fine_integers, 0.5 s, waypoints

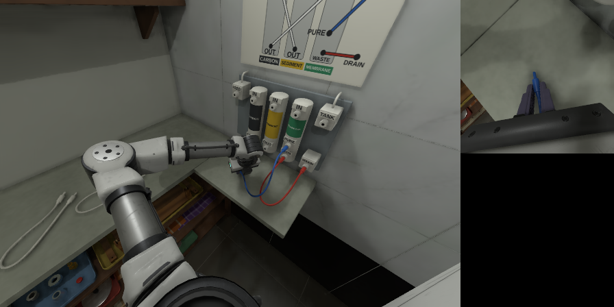R 708 -226 21, 42 -2 -91, -1 -100 2, 13. Base. Head -19 41. Camera 250 -27 553, 72 -24 -66, -32 -95 0
70777,-22561,2082,30469,-105,6637,1262,0,0,0,-3238,7158

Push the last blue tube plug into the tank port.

62983,-27532,17060,27582,-7156,8510,0,8,-8,-2,-3256,7174
